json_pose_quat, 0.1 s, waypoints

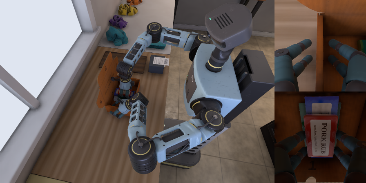R 468 -22 47, 2 0 -100, -5 -100 0, 51, tips 19 -33 131, 19 35 131, -19 34 131, -19 -33 131. L 508 113 41, 69 -2 -72, -4 -100 -1, 32, tips 18 24 131, 19 -24 131, -19 -24 131, -19 25 131. Base. Camera 293 508 846, 11 -56 -82, -98 -18 -1
{"right": {"position": [0.468, -0.022, 0.047], "rotation": [0.000, -1.000, 0.023, -0.012], "gripper": 0.051, "thumb": [0.019, -0.033, 0.131], "index": [0.019, 0.035, 0.131], "middle": [-0.019, 0.034, 0.131], "ring": [-0.019, -0.033, 0.131]}, "left": {"position": [0.508, 0.113, 0.041], "rotation": [0.003, 0.927, -0.022, 0.374], "gripper": 0.032, "thumb": [0.018, 0.024, 0.131], "index": [0.019, -0.024, 0.131], "middle": [-0.019, -0.024, 0.131], "ring": [-0.019, 0.025, 0.131]}, "base": [0.000, 0.000, 0.000]}

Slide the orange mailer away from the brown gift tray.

{"right": {"position": [0.468, -0.022, 0.052], "rotation": [-0.001, -1.000, 0.023, -0.013], "gripper": 0.057, "thumb": [0.019, -0.037, 0.131], "index": [0.019, 0.039, 0.131], "middle": [-0.019, 0.038, 0.131], "ring": [-0.019, -0.037, 0.131]}, "left": {"position": [0.508, 0.113, 0.035], "rotation": [-0.007, 0.927, -0.025, 0.374], "gripper": 0.023, "thumb": [0.018, 0.019, 0.131], "index": [0.019, -0.019, 0.131], "middle": [-0.019, -0.019, 0.131], "ring": [-0.019, 0.020, 0.131]}, "base": [0.000, 0.000, -0.001]}
